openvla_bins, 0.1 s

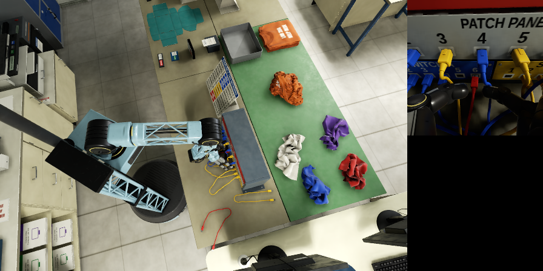R 163 121 1679, 80 -4 59, 26 92 -30, 23, tips 0 -24 158, 30 124 157, 0 23 159, -30 125 157. Camera 1659, -5 -37 -93

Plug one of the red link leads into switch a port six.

126 129 129 123 131 133 48 128 128 128 128 128 128 128 128 129 128 128 128
